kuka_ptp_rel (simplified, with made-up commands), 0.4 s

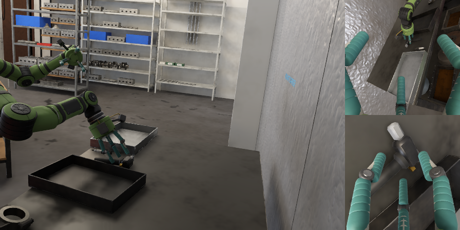R joints 36 60 -42 109 -149 90 -10, 519 -410 43, 42 -41 -81, 58 -56 59, 56. L joints 56 33 -24 82 129 -88 109, 487 89 324, -21 -97 -12, -94 23 -26, 102. Torso joints 757. Camera 101 -1397 482, 52 82 -25, 85 -52 9

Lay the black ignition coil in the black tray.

R: PTP_REL {A1 -0.34, A2 -0.27, A3 -0.30, A4 -0.71, A5 -0.48, A6 -0.80, A7 0.07}
L: PTP_REL {A1 0.01, A2 -0.01, A3 0.00, A4 -0.05, A5 0.00, A6 -0.02, A7 -0.02}
